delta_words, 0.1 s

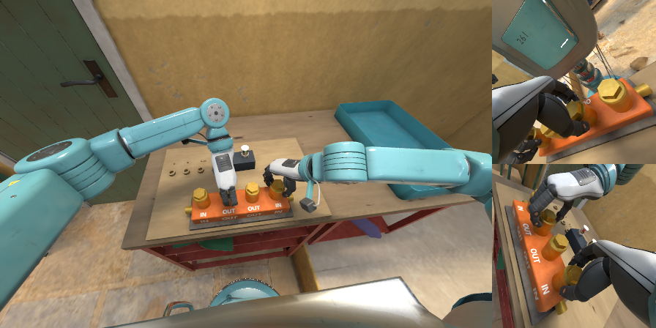R 94 426 254, -1 100 0, -66 0 75, 41, tips 15 18 124, 24 74 125, 6 75 125. L -55 427 235, 2 100 0, -33 1 94, 41, tips 17 -18 124, 25 -74 125, 7 -74 125. Base. Head -8 51. Camera 536, 0 78 63, 100 0 0

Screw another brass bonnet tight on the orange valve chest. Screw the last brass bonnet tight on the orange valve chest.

R right 1 down 1 ccw 22 tipright 1 open 4t501498500i500502500m500502500 L right 0 ccw 20 open 4t499501500i500499500m500497500 B500500500 E500500
